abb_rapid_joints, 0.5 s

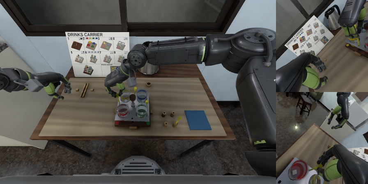R joints 100 14 -105 95 109 -41 -15, 412 103 172, -1 -1 -100, 2 100 -1, 7, tips 15 33 124, 24 54 126, 7 55 125, -10 42 58, -22 41 53. L joints 97 91 -90 133 77 -63 31, 381 317 214, 0 0 -100, -97 26 0, 19, tips 15 -30 125, 24 -64 125, 7 -64 126, -10 -40 66, -21 -39 59. Torso joints 383. Base. Head 0 52. Camera 97 2 585, 62 0 -78, 0 -100 0
T_ROB_R: MoveAbsJ [100.2,14.2,-104.9,94.9,109.0,-41.4,-15.4], vmax, fine, tool0;
T_ROB_R: g_MoveTo 6.7;
T_ROB_R: Set_thumb [15.0,32.8,123.9];
T_ROB_R: Set_index [23.6,53.9,125.6];
T_ROB_R: Set_middle [6.6,55.1,124.8];
T_ROB_R: Set_ring [-10.4,41.8,58.1];
T_ROB_R: Set_little [-22.0,40.5,52.8];
T_ROB_L: MoveAbsJ [97.1,91.3,-90.1,133.1,76.8,-62.5,30.8], vmax, fine, tool0;
T_ROB_L: g_MoveTo 18.7;
T_ROB_L: Set_thumb [14.7,-29.9,124.5];
T_ROB_L: Set_index [24.0,-63.7,125.1];
T_ROB_L: Set_middle [6.6,-63.5,125.5];
T_ROB_L: Set_ring [-9.6,-40.1,65.7];
T_ROB_L: Set_little [-21.1,-38.6,59.2];
Set_torso [383.0];
Set_base [0.0,0.0,0.0];
Set_head [0.0,51.6];

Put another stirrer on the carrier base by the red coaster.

T_ROB_R: MoveAbsJ [97.1,13.7,-106.7,94.6,105.8,-38.9,-15.0], vmax, fine, tool0;
T_ROB_R: g_MoveTo 0.0;
T_ROB_R: Set_thumb [13.7,38.5,122.0];
T_ROB_R: Set_index [23.5,53.2,125.4];
T_ROB_R: Set_middle [6.2,50.3,122.4];
T_ROB_R: Set_ring [-10.4,41.9,57.6];
T_ROB_R: Set_little [-21.3,40.6,52.5];
T_ROB_L: g_MoveTo 19.1;
T_ROB_L: Set_thumb [14.8,-29.3,124.6];
T_ROB_L: Set_index [24.0,-64.2,125.2];
T_ROB_L: Set_middle [6.6,-63.9,125.5];
T_ROB_L: Set_ring [-9.7,-40.0,65.7];
T_ROB_L: Set_little [-20.9,-38.6,59.2];
